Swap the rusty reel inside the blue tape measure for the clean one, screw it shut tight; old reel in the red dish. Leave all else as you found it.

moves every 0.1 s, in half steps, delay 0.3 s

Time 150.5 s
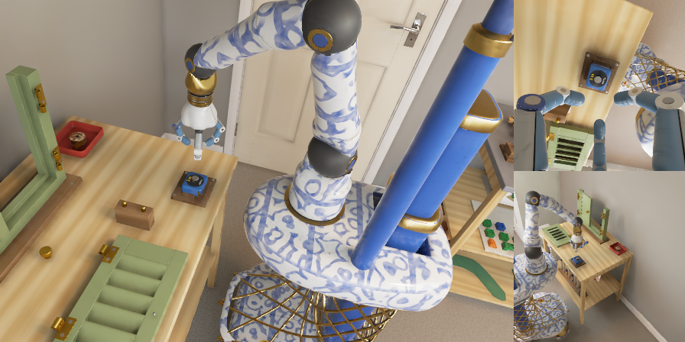C543 R486667442500600500590500456046t500469633i527515633m473516633e539558400

done
